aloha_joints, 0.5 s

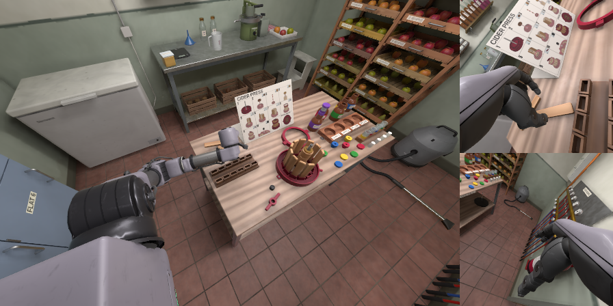R joints 32 93 125 89 -85 35, 423 -451 502, 0 0 -100, 100 0 0, 96, tips 15 -12 123, 26 105 124, 5 106 125, -16 106 122, -40 102 103. L joints -5 42 110 4 -87 58, 422 544 131, -7 12 -99, -64 -77 -5, 27, tips 15 -17 125, 23 -75 126, 5 -44 74, -11 -40 66, -27 -38 59. Torso joints 785. Base. Head 65 54. Camera 190 66 789, 24 53 -81, 91 -42 0
[-0.080, 0.728, 1.923, 0.069, -1.526, 1.019, 0.28, 0.015, -0.017, 0.125, 0.023, -0.075, 0.126, 0.005, -0.044, 0.074, -0.011, -0.040, 0.066, -0.027, -0.038, 0.059, 0.562, 1.616, 2.180, 1.560, -1.475, 0.612, 1.00, 0.015, -0.012, 0.123, 0.026, 0.105, 0.124, 0.005, 0.106, 0.125, -0.016, 0.106, 0.122, -0.040, 0.102, 0.103, 0.785, 0.000, 0.000, 0.000, 1.142, 0.946]

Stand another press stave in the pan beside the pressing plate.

[-0.460, 1.142, 1.819, 0.327, -1.297, 1.657, 0.28, 0.015, -0.018, 0.125, 0.023, -0.075, 0.126, 0.005, -0.044, 0.074, -0.011, -0.041, 0.066, -0.027, -0.038, 0.059, 0.560, 1.617, 2.180, 1.560, -1.473, 0.612, 1.00, 0.015, -0.012, 0.123, 0.026, 0.105, 0.124, 0.005, 0.106, 0.125, -0.016, 0.106, 0.122, -0.040, 0.102, 0.103, 0.785, 0.000, 0.000, 0.000, 1.142, 0.946]
